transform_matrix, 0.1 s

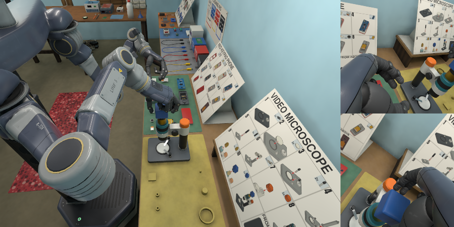R 466 -76 269, 1 4 -100, 100 1 1, 62, tips 15 8 124, 24 85 125, 6 85 126, -10 41 64, -21 39 58. L 441 157 252, -11 -81 -57, -99 13 -1, 30, tips 15 -24 124, 24 -69 125, 6 -69 125, -10 -40 66, -22 -39 60. Base. Camera 461 -567 739, 5 70 -71, 100 -6 1
right matrix: -0.014 1.000 0.010 0.466 0.999 0.014 0.039 -0.076 0.038 0.011 -0.999 0.269; gripper: 0.062; thumb: 0.015 0.008 0.124; index: 0.024 0.085 0.125; middle: 0.006 0.085 0.126; ring: -0.010 0.041 0.064; little: -0.021 0.039 0.058
left matrix: -0.082 -0.991 -0.107 0.441 -0.567 0.134 -0.812 0.157 0.819 -0.006 -0.573 0.252; gripper: 0.030; thumb: 0.015 -0.024 0.124; index: 0.024 -0.069 0.125; middle: 0.006 -0.069 0.125; ring: -0.010 -0.040 0.066; little: -0.022 -0.039 0.060
base: 0.000 0.000 0.000

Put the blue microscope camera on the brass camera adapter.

right matrix: -0.014 1.000 0.010 0.466 0.999 0.014 0.038 -0.076 0.038 0.011 -0.999 0.272; thumb: 0.015 0.007 0.124; index: 0.023 0.085 0.125; ring: -0.010 0.041 0.065; little: -0.021 0.039 0.059
left index: 0.023 -0.070 0.125; ring: -0.010 -0.041 0.066; little: -0.021 -0.039 0.060
